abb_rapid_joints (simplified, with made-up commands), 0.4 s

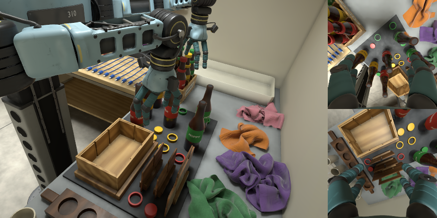R joints 100 22 -91 89 99 -94 1, 478 -47 276, -1 -1 -100, 41 91 -1, 79, tips 19 -47 131, 19 49 131, -19 49 131, -19 -49 131. L joints 96 63 -79 104 -83 105 4, 457 291 314, 0 0 -100, 78 -62 0, 112, tips 19 66 131, 19 -66 131, -19 -66 131, -19 66 131. Torso joints 743. Base. Camera 651 -456 608, -28 76 -59, 90 42 11
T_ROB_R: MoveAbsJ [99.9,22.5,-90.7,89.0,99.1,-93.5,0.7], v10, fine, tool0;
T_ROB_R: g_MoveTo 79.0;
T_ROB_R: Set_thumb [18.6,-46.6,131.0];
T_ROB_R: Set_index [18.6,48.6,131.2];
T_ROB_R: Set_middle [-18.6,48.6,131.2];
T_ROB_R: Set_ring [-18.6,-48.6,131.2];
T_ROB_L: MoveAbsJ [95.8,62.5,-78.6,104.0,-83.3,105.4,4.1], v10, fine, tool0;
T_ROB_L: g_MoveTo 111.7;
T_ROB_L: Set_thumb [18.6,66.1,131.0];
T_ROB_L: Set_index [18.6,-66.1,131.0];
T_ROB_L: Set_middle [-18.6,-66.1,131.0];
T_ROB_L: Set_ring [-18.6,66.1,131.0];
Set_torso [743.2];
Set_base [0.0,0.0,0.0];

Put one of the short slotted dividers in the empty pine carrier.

T_ROB_R: MoveAbsJ [95.1,23.8,-96.4,90.3,94.5,-85.3,33.2], v150, fine, tool0;
T_ROB_R: g_MoveTo 46.1;
T_ROB_R: Set_thumb [18.6,-28.2,131.2];
T_ROB_R: Set_index [18.6,31.3,131.4];
T_ROB_R: Set_middle [-18.6,31.3,131.4];
T_ROB_R: Set_ring [-18.6,-31.3,131.4];
T_ROB_L: MoveAbsJ [94.3,43.8,-80.4,94.3,-86.2,102.2,13.2], v300, fine, tool0;
Set_base [-0.1,-0.1,0.0];
